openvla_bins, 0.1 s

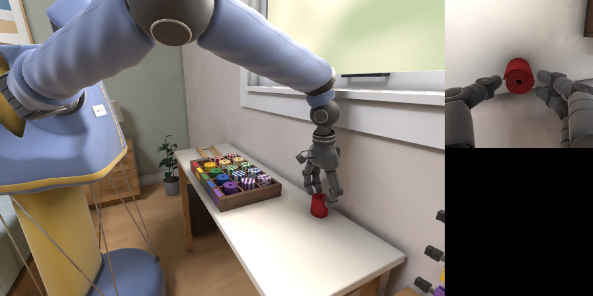R 317 149 677, 13 93 34, -14 -32 94, 57, tips 0 -40 176, 15 39 178, -15 39 178. Base. Camera 434, -3 -95 -31

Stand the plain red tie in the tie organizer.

128 129 128 128 128 128 95 128 128 128 128 128 128 128 128 128 128 128 128
